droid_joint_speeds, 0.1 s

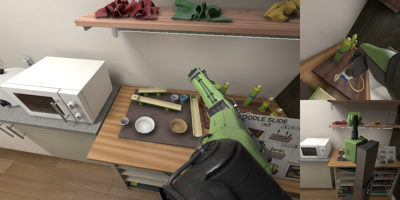R joints 22 58 54 -95 98, 323 -753 143, -11 -24 -96, -62 -74 26, 12, tips 15 28 124, 15 66 126, 6 44 74, -10 40 66. Torso joints 765. Base. Head -40 45. Camera 112 -53 694, 54 -45 -70, -64 -77 0

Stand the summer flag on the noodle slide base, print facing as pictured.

[0.00, -0.03, -0.06, 0.07, 0.02, 0.87, 0.000, 0.000, 0.000, 0.000, 0.000, 0.000, 0.000, 0.000, 0.000, 0.000, 0.000, 0.000, 0.000, 0.000, 0.000, 0.00, 0.00, 0.00]
